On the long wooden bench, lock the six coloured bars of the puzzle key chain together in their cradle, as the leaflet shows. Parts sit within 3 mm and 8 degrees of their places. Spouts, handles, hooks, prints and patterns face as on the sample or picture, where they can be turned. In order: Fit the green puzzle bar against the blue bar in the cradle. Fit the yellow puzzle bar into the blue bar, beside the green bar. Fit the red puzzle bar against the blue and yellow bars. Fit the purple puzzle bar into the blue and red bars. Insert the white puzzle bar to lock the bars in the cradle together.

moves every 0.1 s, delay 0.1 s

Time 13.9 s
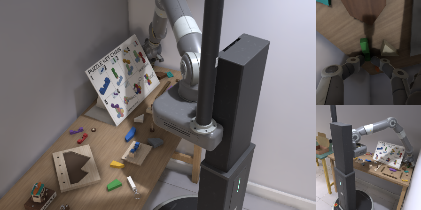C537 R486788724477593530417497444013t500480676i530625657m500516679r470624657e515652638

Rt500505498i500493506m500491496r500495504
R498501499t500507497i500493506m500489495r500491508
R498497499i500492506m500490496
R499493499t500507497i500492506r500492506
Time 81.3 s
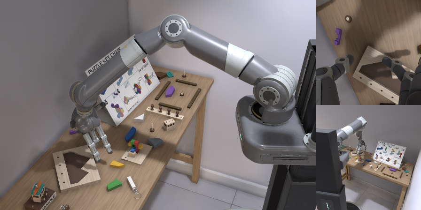C537 R425773555487596525569526433068t500453676i530622659m500544678r470624657e517656561

R478503509506483497500
R479503509506483497500
R481503510507482497500
R483503511507482497500
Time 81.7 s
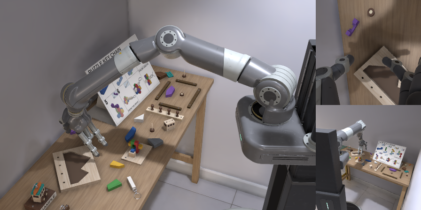C537 R415774559485594529586527457068t500453676i530622659m500544678r470624657e513665558

R485502512506483496500
R487502513506483496500
R489503513506483496500
R491502513506483495500
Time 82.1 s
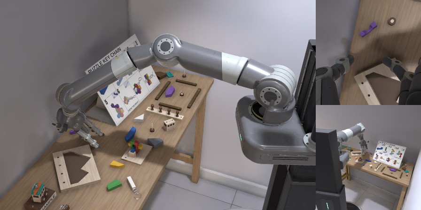C537 R409775564484593533595524481068t500453676i530622659m500544678r470624657e510672556

R493502513506483495500
R494502514506483495500
R496503515506483495500
R498502515506484494500
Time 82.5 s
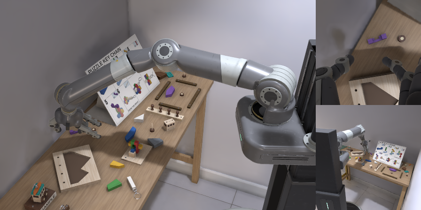C537 R406776571482591537598515512068t500453676i530622659m500544678r470624657e510677556

R500502516505484494500e502507508
R501502517505484494500e504505510
R504503520505486495500e504502511
R506503520504489496500e506498512
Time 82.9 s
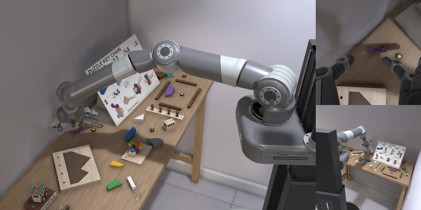C537 R406777578481590540593503536068t500453676i530622659m500544678r470624657e511680558

R506503516502494498500e507500513
R504503511e504501508
R502504506
R500502504500500500500
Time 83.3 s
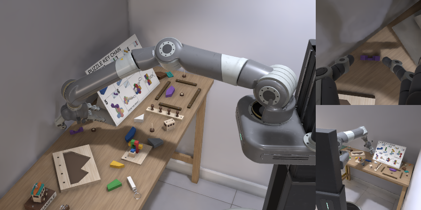C537 R408779585480589541590500544068t500453676i530622659m500544678r470624657e513680563

R499501502
hold
hold
R502506500
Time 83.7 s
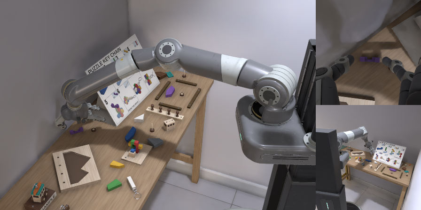C537 R408780586480589541590500544068t500453676i530622659m500544678r470624657e513680563

R504513501
R505516501
R503515501
R502512500
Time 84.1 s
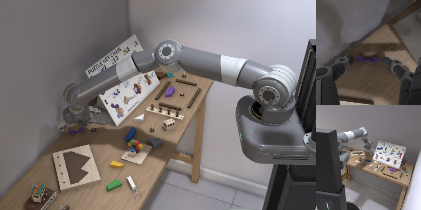C537 R409784586480589541590500544068t500453676i530622659m500544678r470624657e513682564

R501509500
R500505500
R500502500
hold
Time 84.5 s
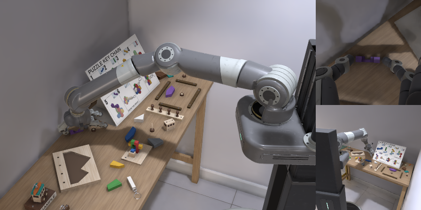C537 R410788586480589541590500544068t500453676i530622659m500544678r470624657e513685563

hold
R500501500t500504500i500502498m500496500
R500502499t500505500m500495500
Rt500505500m500495500
R501501500t500505500m500495500
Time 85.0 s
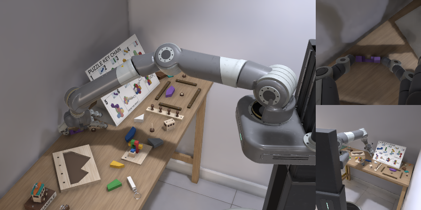C537 R410789586480589541590500544062t500456676i530622660m500541678r470624657e513685563

Rt500505500m500495500
Rt500505500m500495500
R500501500t500502500m500498500
Rt500504499i500501499m500493498r500497502
R500500500t500507498i500497502m500488497r500493506
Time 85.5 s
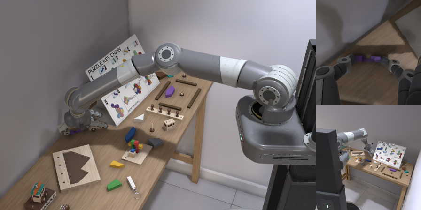C537 R410789586480589541590500544057t500458676i530621660m500539678r470624657e513685563

R500493500t500508498i500493505m500487497r500492506
R500485500t500509499i500492506r500492506
R500484500i500495504r500492506
R499488498i500498501r500492505
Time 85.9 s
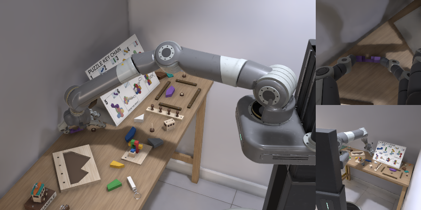C537 R410786586480589541590500544055t500459676i530611668m500537678r470616663e513683564

R496492489r500492505
R495494479499501500500t500508498r500492505
R499494468498503499500i500502499r500492505
R504494459497506498500r500492504
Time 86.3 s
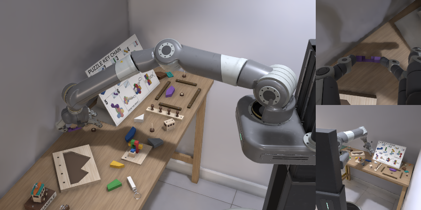C537 R408782581480589540590500543055t500459676i530604673m500537678r470607669e512680562

R510494453495510497500r500492504
R515495450494513497500r500493504
R520495450495514497500
R524495451496513496500e496490486
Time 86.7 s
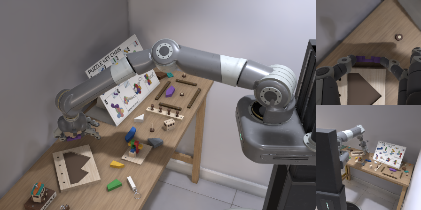C537 R412779561488592536595500530055t500459676i530607671m500537678r470598674e509676555

R526496451497512496500e498489487
R528496452498512497500e498487487
R529496452499511498500e498484485
R531497453499511498500
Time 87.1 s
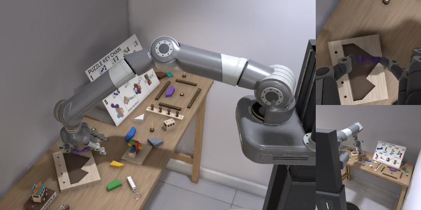C537 R422778542497594534599498514055t500459676i530607671m500537678r470596676e508670549

R532498453500511497500
R533498454501511498500
R534499454502510498500
R536500456503510498500
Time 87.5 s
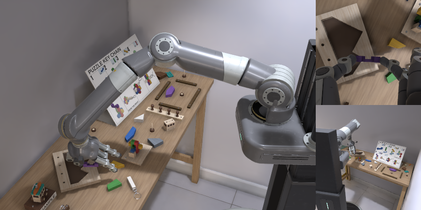C537 R437776519506594533600496495055t500459676i530607671m500537678r470596676e507663541

R536501456503511499500e499491475
R536502457504512500500e499493473
R537504458505512500500e498496468
R536506459506512500500
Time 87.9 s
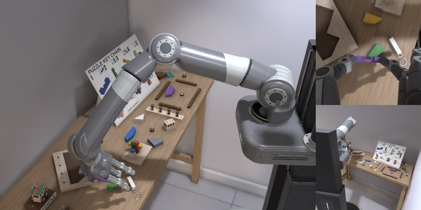C537 R451777502511593536598496481055t500459676i530607671m500537678r470596676e506658529

R532509465506511500500
R526510472505508500500
R518512481503505500500
R510512488
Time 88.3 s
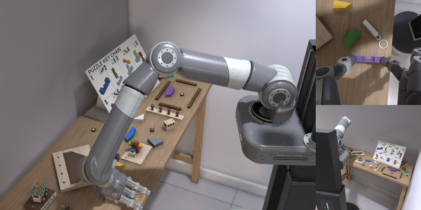C537 R467780484517589542593500463055t500459676i530607671m500537678r470596676e506658514

R504513495500501500500
R501514499
R500513500
R500509500
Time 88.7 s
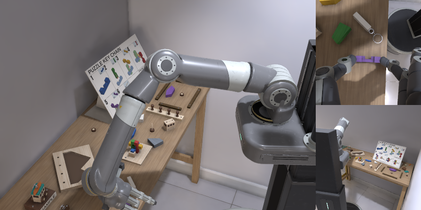C537 R469786481518589543592500461055t500459676i530607671m500537678r470596676e505662510

R500504500
hold
hold
Rt500506499m500491499r500499500
R500501500t500502500m500497500
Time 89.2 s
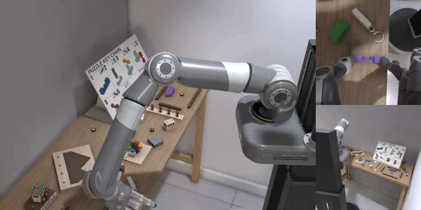C537 R469789480518589543592500461055t500459676i530607671m500537678r470596676e505664510

Rt500499500m500501500r500501500
Rt500498500m500502500r500501500
Rt500496500m500503500
R500499501t500495500m500504500e499502504
R500498501497500501500t500494500i500508494m500506500r500514492
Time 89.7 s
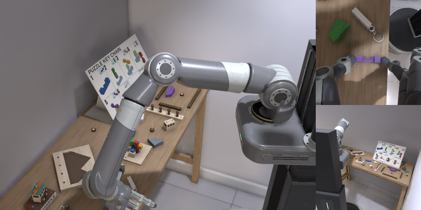C537 R469789480518589543592500461059t500457676i530607671m500540678r470596676e504664510

R501498501494500503500t500497500i500511492m500504500r500520488
R501497503491500504500i500509493r500522486
R501497503488500505500r500516489
R501497504485500506500i500510492r500510492
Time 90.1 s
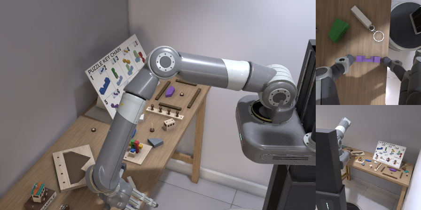C537 R470788481514592535592500461068t500453676i530614666m500545678r470613666e505660517

R502497505482500507500r500506495
R502497505481500507500
R502498504482500507500i500503497r500502498e512493550
R501499504482500507500r500501499e513498550
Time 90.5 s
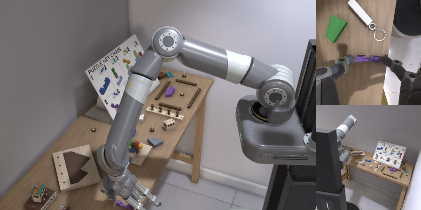C537 R470787482504599512592501461068t500453676i530623658m500545678r470624658e509653535

R502500504481500507500
R502500505481500507500
R502501505481500507500
R501502504482500507500
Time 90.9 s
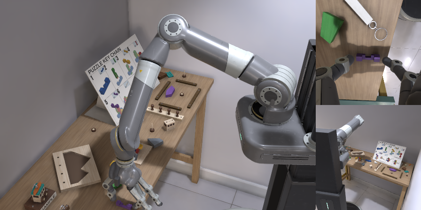C537 R470787483495599488592500461068t500453676i530624657m500545678r470624657e515653555

R502503504482500507500
R502503504483500507500
R501503504485500506500e519527538
R501503503489500504500e516525530
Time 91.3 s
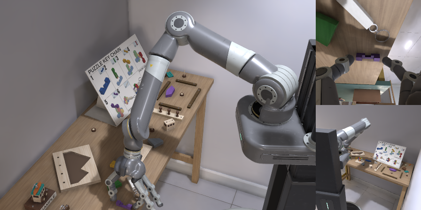C537 R471788484483590460592500461068t500453676i530624657m500545678r470624657e523659573

R500503502492500503500
hold
hold
R500500500
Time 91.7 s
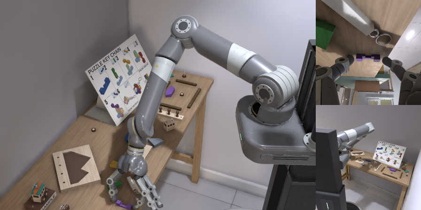C537 R471788485479584450592500461068t500453676i530624657m500545678r470624657e528667583

hold
Rt500504500m500496500
R501501500t500505500m500495500
R501503500m500495500
Rt500505500m500495500
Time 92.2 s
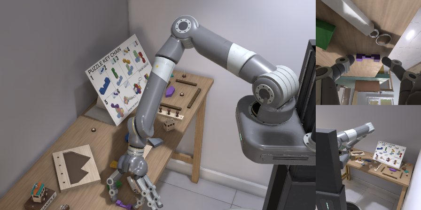C537 R471789485479584450592500461064t500455676i530624657m500542678r470624657e528667582

R500501500t500505500m500495500
Rt500505500m500495500
Rt500501500m500498500
Rt500504499i500497503m500493498r500497503
Rt500507499i500493506m500489498r500493506
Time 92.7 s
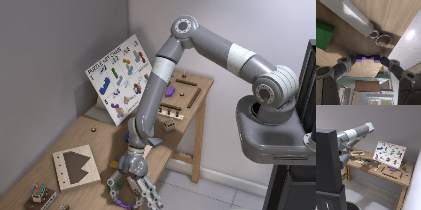C537 R471789485479584450592500461057t500458676i530624657m500539678r470624657e528667582

Ri500493506m500488497
R501495500t500509499i500492506m500488498r500492506
R501489500500499500500i500492506r500492506
R500486500501498501500i500492506r500492506
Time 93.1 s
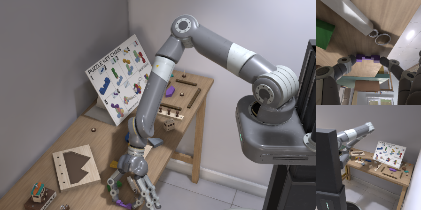C537 R471787485479584450592500461055t500459676i530616664m500537678r470616664e528667582

R501486501502498501500i500492505m500488498r500492505
R501486503506495504500i500492505r500492505
R501485505509491507500i500492505r500492505e501475491
R502486506511489508500i500492505r500492505
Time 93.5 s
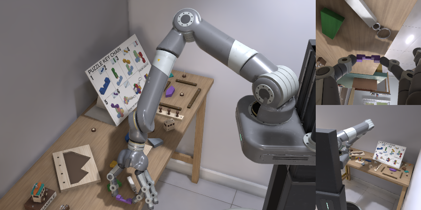C537 R472781486478586454594507468055t500459676i530607670m500538678r470607670e529660581

R501489508511488508500i500492505r500493504
R501492507512488508500
R501493507512487508500
R502493507512487507500
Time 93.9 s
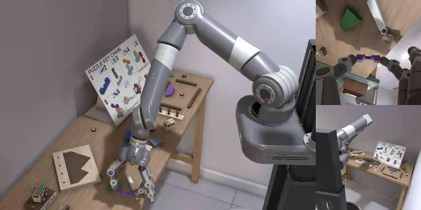C537 R472777489474590465597523488055t500459676i530599675m500538678r470599675e530649576

R502494508512487507500i500500499r500498500e501486491
R502495508511486507500
R502495508511486506500
R501495509511486506500i500497501r500497501
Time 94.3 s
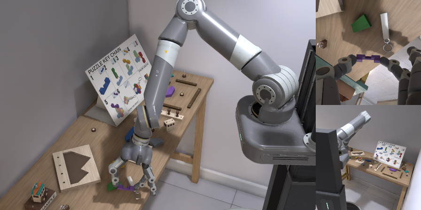C537 R473775492471592474594532510055t500459676i530597675m500538678r470597675e530643572

R501495509511486506500
R502495510511486505500
R502494511511485505500e504488494
R502495512510485504500e505490497
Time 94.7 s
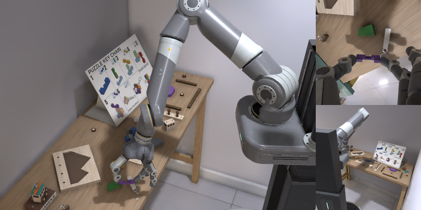C537 R474772497467593484585536539055t500459676i530595676m500538678r470595676e531636567

R502495513510485504500
R501496513510484504500
R502496513509484503500
R502495514509484503500
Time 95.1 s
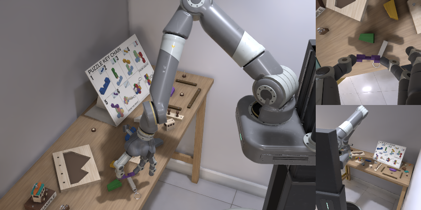C537 R474770503465593490570533563055t500459676i530595676m500538678r470595676e533632565

R502495515509484503500
R502496516508483503500e509493504
R501496516507483503500
R502496517507483503500
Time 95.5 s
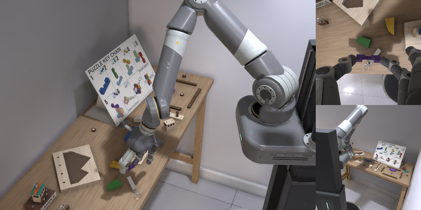C537 R475768510463592493549527583055t500459676i530595676m500538678r470595676e537627565

R502496517507483502500
R501496517506482502500
R501496518505482502500
R502496518505482502500
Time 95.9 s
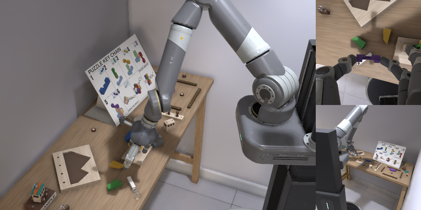C537 R476766517461592491524519595055t500459676i530595676m500538678r470595676e541623566

R502496518504482503500
R501497518503482503500e513495506
R501498519503482503500e511494503
R501497519502481503500e509492499
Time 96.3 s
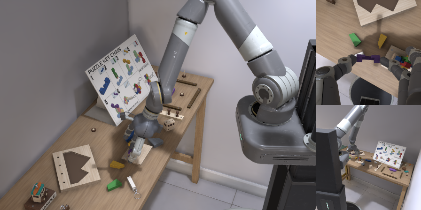C537 R477765525461591486496514599055t500459676i530595676m500538678r470595676e547620567

R501497517501481503500e507492498
R501498518500482504500
R501499518499482504500
R501499518498482504500
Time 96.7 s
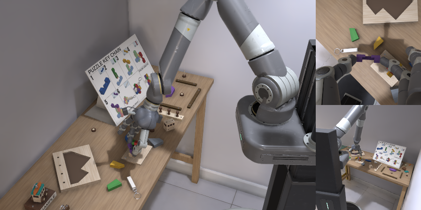C537 R477764533461589476467511594055t500459676i530595676m500538678r470594676e551617568

R500499517498482505500
R501500516497483506500
R501501516496483506500
R500501515495483507500
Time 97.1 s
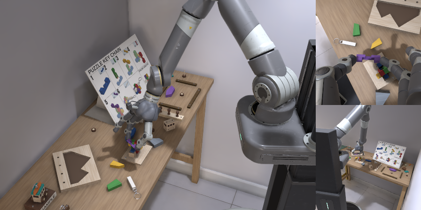C537 R478763540462585462442511581055t500459676i530595676m500538678r470594676e553619573

R499501514494484507500
R500502514493485508500
R500503514492485508500
R500504513491486509500
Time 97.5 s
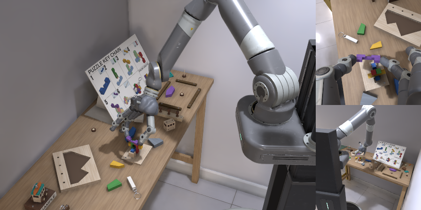C537 R478764546465576446423509563055t500459676i530595676m500538678r470594676e557627584

R500505512490487510500
R500507513490488510500
R499509513490489510500
R499510511492492508500
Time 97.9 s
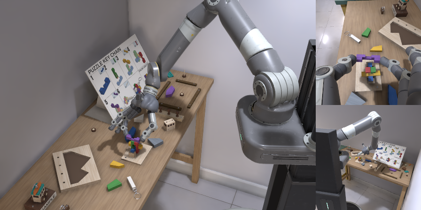C537 R478766551467562429411504545055t500459676i530595676m500538678r470594676e560642596

R500511508494496505500
R500509504
R500507502499499501500
R500504501
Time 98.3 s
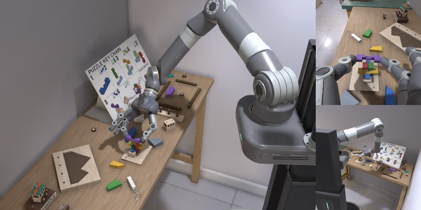C537 R478770554467554423408501539055t500459676i530595676m500538678r470594676e561655602

hold
hold
hold
R500503500t500507498m500489498
R500506499501500499500m500490498
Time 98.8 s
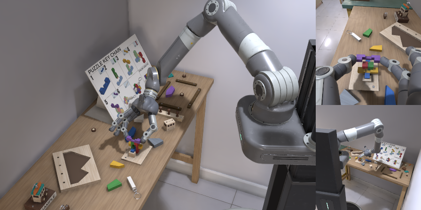C537 R478771554468554422408501539055t500459676i530595676m500538678r470594676e561656603

R499508499t500506499m500491499
R499508500
R500510501i500501500r500501500
R501510501t500505499m500491498
